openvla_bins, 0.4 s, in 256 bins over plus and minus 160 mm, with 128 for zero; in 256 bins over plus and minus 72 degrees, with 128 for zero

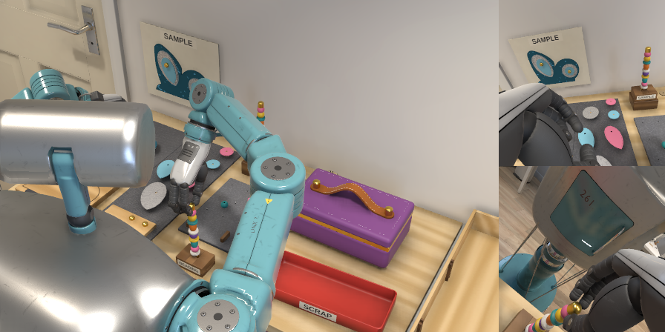R -119 79 1292, -1 80 61, -54 51 -67, 17, tips 15 31 124, 24 63 125, 6 63 125. L -265 -70 1412, 49 74 45, -19 60 -78, 10, tips 18 -29 106, 18 -65 108, 6 -44 74. Base. Camera 1026, 0 -79 -61

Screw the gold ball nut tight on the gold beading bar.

128 128 128 128 124 124 40 128 130 128 128 127 129 128 128 129 128 128 128 128 128 128 27 128 128 128 128 128 128 128 128 128 128 128 128
